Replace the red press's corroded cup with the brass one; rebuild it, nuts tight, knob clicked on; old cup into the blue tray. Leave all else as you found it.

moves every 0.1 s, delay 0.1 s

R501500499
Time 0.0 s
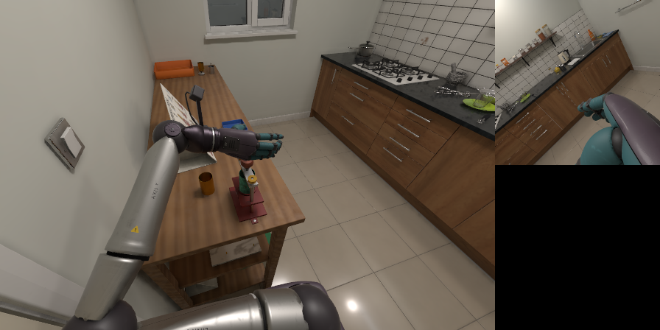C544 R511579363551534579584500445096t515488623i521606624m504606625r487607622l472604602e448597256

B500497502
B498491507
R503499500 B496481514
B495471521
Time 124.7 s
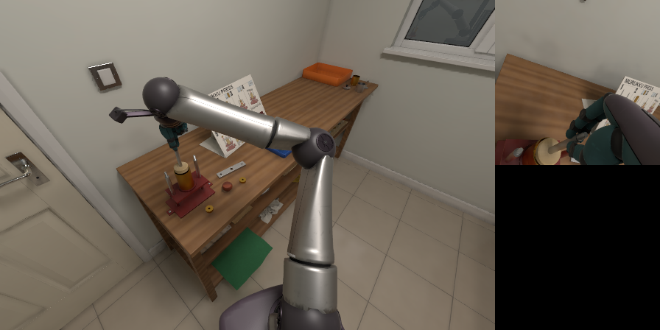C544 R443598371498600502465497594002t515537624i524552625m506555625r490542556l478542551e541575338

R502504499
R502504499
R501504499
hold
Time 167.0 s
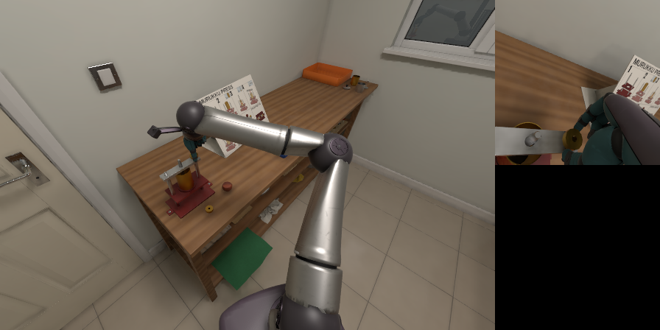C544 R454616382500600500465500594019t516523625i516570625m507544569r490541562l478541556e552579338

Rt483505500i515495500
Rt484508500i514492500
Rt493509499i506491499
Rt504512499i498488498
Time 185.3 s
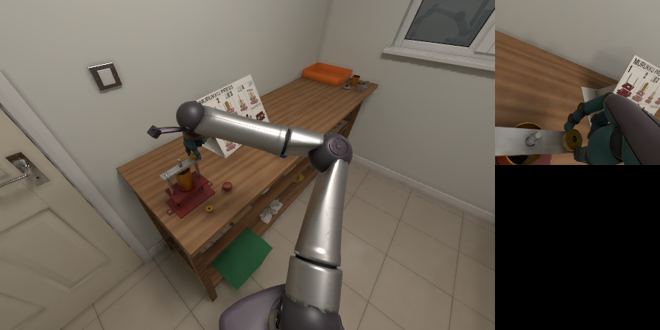C544 R454616382500600500465500594004t502533625i530561625m507544569r490542562l479541557e552579338

Rt513510497i492489495
Rt514511497i492488495
Rt515512496i492488495
Rt515512496i493487495
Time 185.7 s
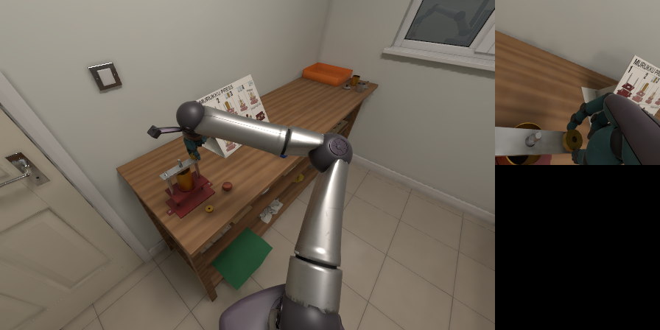C544 R454616382500600500465500594008t504531624i524563625m507544569r490542562l479541557e552579338

Rt516514496
Rt514514496i498486495
Rt509497501i497502500
Rt508493500i498506500
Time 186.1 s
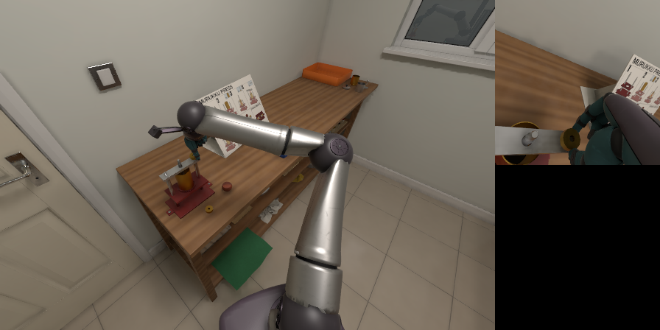C544 R454616382500600500465500594009t510530624i516564625m507544569r490542562l479541557e552579338

Rt507493500i499506500
Rt499496500i504503500
Rt489500500i511499500
Rt483505500i515495500
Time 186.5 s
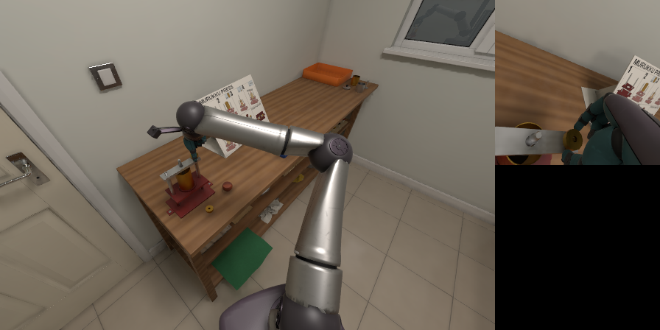C544 R454616382500600500465500594020t514523624i517570625m507544569r490542562l479541557e552579338

Rt485509500i514492500
Rt493510500i506492499
Rt504512500i498489498
Rt511514498i492486496
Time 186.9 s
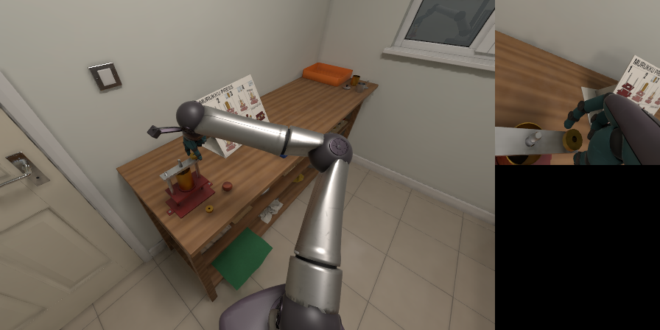C544 R454616382500600500465500594004t499534624i532560624m507544569r490542562l479541557e552579338

Rt513509500i492488497
Rt513509499
hold
Rt512510498i493489495
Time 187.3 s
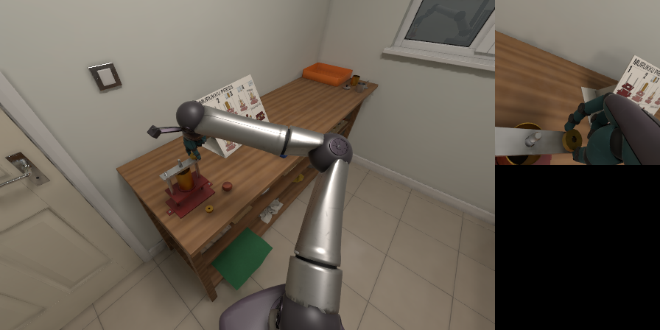C544 R454616382500600500465500594005t502533625i529561626m507544569r490542562l479541557e552579338

Rt513510498
Rt514510497i493488495
Rt514511497i494488495
Rt514512496i494488495
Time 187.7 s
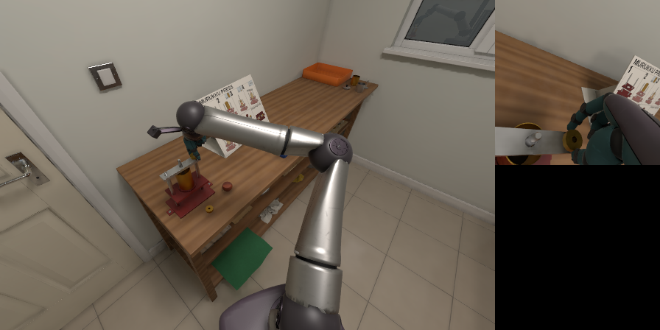C544 R454616382500600500465500594008t504531624i524564625m507544569r490542562l479541557e552579338

Ri495487495
Rt510514496
Rt507508498i498491497
Rt504498500i500501499
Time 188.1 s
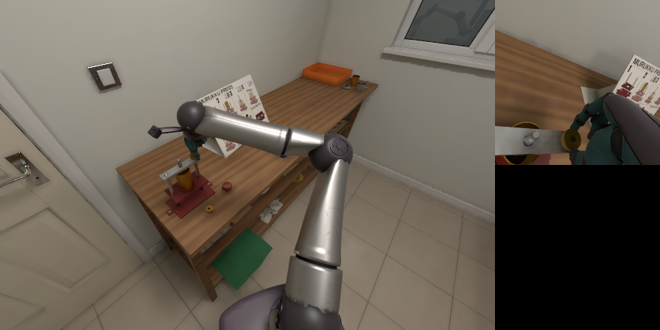C544 R454616382500600500465500594010t507530623i520565625m507544569r490542562l479541557e552579338

Rt503493501i501505500
Rt504494501
Rt504496500i498503500
Rt504498500i496502500
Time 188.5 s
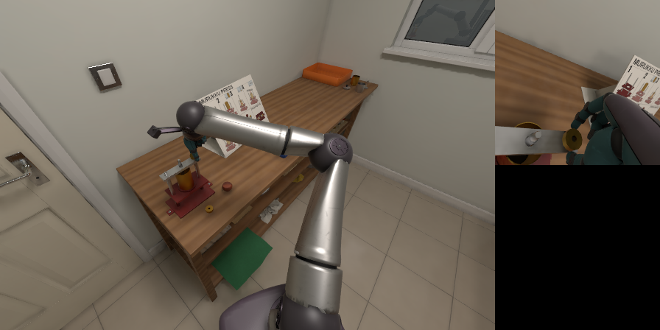C544 R454616382500600500465500594019t511524624i520570625m507544569r490542562l479541557e552579338

Rt504499500i495501500
Rt499500500i501500500
Rt501500500i499500500m500499503r500500502l500499501
Ri498500500m499499505l500500502
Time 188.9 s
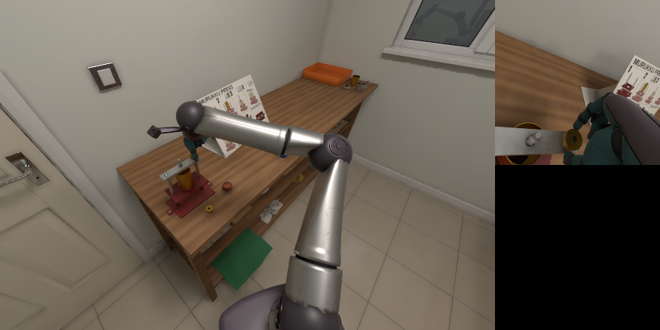C544 R454616382500600500465500594019t513523624i518570625m507544570r490541563l479540557e552579338

Rt502501500i497502500r500499503l500499503
Rt501505500i498497500
Ri500496500
Rt501504500i500496500
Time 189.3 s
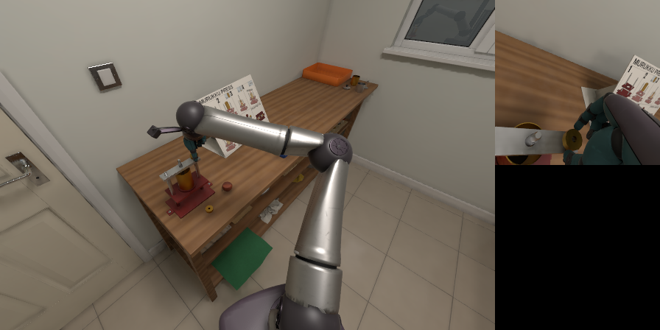C544 R454616382500600500465500594015t515526624i515569625m506543574r490540566l479539560e552579338

Rt500499500i500496500
Ri500496500
Rt500504499i500498499
Rt501510498i501493498m500500498r500500498l500500498
Rt502515497i502488497m500500497r500500497l501500497
Ri502487497r500500497
Rt501514496m500500497r500500497l501501497
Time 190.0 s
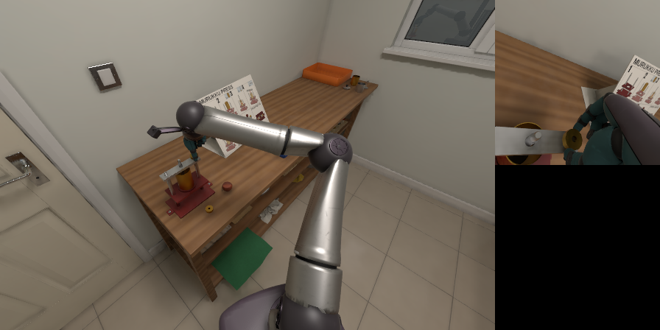C544 R454616382500600500465500594013t515527624i516567625m506543571r490540563l479539557e552579338

Ri501487496m500500497r500500497
Rt502514496m500500497l500500498
Rm500500497r500500497l500500498
hold
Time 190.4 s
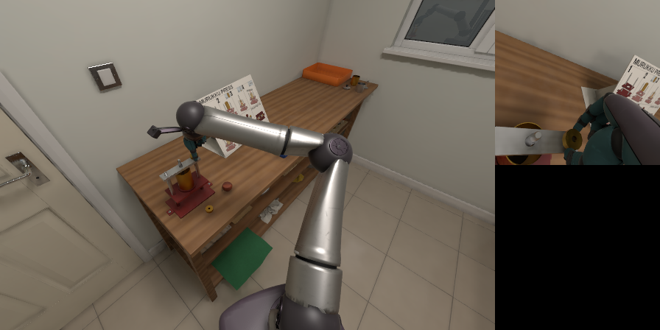C544 R454616382500600500465500594013t514527624i515566625m506543568r490540560l479540554e552579338

Rm500500497r500501497l500501498
hold
Rm500500497l500501498
hold
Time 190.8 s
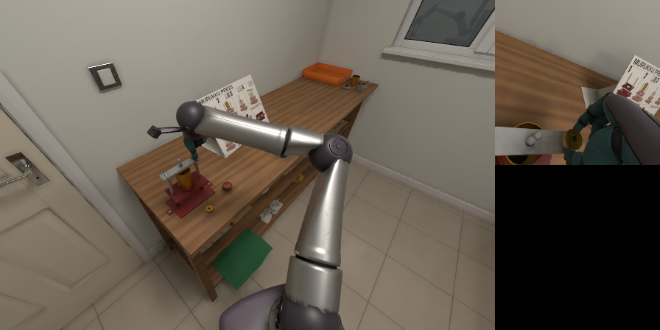C544 R454616382500600500465500594013t514527624i515566625m506543564r490541557l478541552e552579338

Rm500501498r500501499
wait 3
Rt501513497i502488497m500500501r500500501l500500501
Rt500499500i500501500m500500502r500499502
Rt499495500i500505500m500500503l500499502
Rt495496500i505504500r500500502
Rt489500500i511500500m500500502r500500502l501499502
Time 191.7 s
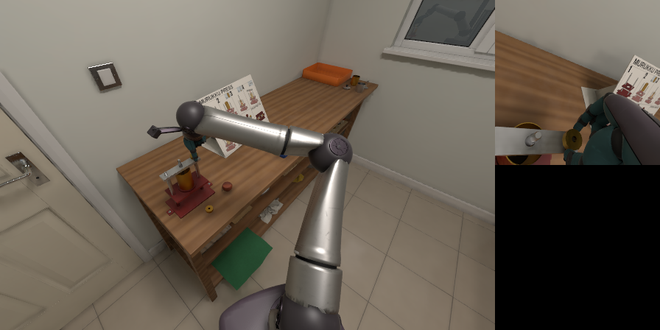C544 R454616382500600500465500594018t514524624i516569625m506544565r490541558l478541553e552579338

Rt485506500i515494500m500499502r500500502
Rt487508500i513492500
Rt495510500i504491499m500500502r500500501l500500501
Rt505512500i496489498r500500501
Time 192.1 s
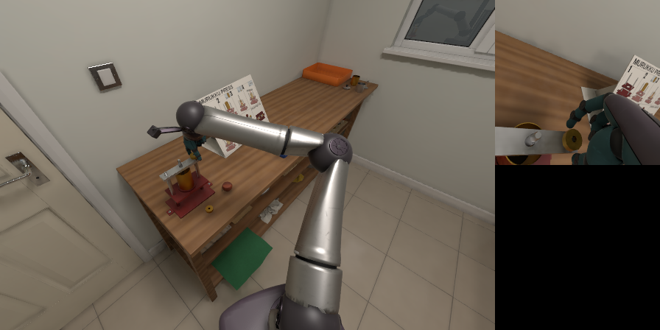C544 R454616382500600500465500594007t497531625i533562625m506544568r490541561l479540555e552579338

Rt512515498i492486496r500500501l500500501
Rt514509499r500500501
Ri494489496
Rt513508499i493489496m500500501
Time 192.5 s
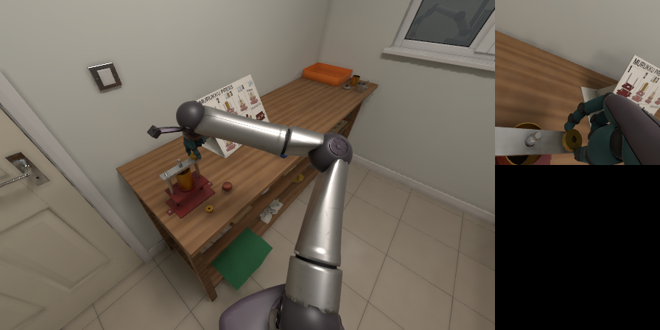C544 R454616382500600500465500594003t501535624i530560625m506544568r490541562l478540556e552579338

Rt513509498i492489495r500500501l500500501
Rt514509497i491489495
Rt515511496i492488495
Rt515512496i493487495
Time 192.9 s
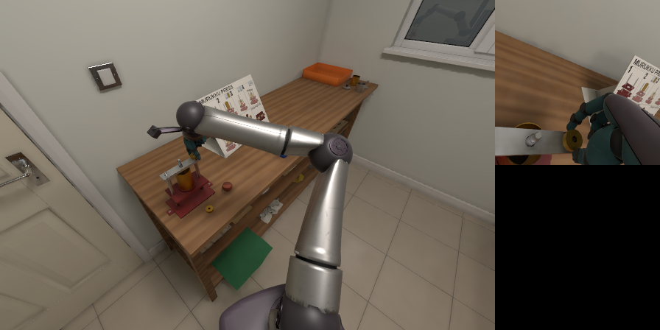C544 R454616382500600500465500594007t503532624i524564625m506544569r490541562l478540556e552579338

Rt515513496i494486495
Rt514514496
Rt509497500i497502500
Rt507494500i499505500
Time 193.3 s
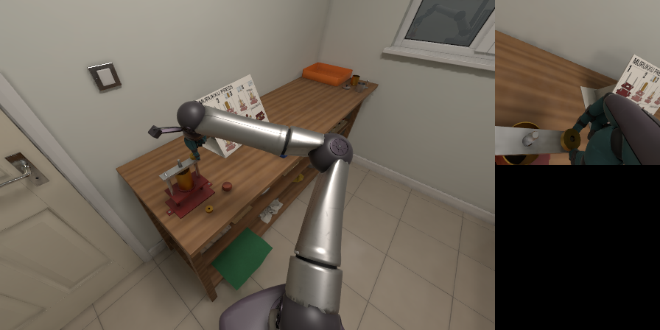C544 R454616382500600500465500594010t510530624i515565625m506544569r490541563l478540557e552579338

Rt506493500i499507500
Rt501496500i502504500
Rt491499500i508500500
Rt485504500i514496500
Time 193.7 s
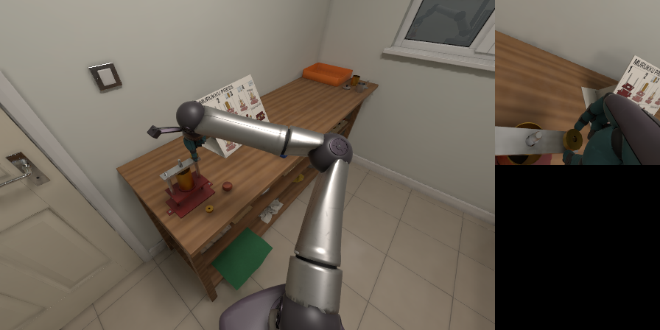C544 R454616382500600500465500594020t514523624i516571625m506544569r490541563l478540557e552579338

Rt484508500i515492500
Rt490509500i509491499
Rt500511500i500490498
Rt509514499i493487497
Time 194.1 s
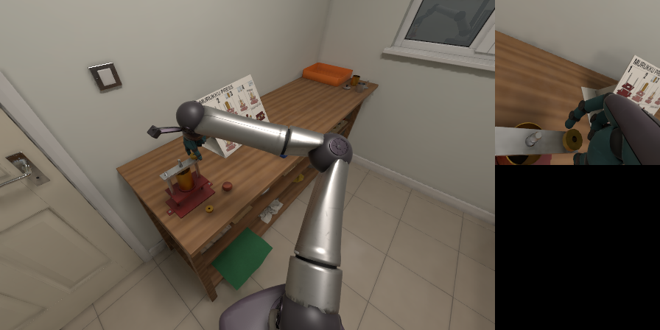C544 R454616382500600500465500594007t497531624i532562624m506544569r490541563l478540557e552579338

Rt512514499i492486496
Rt513508500i494489497
Rt513508499i494489496
Rt513508498i493489495
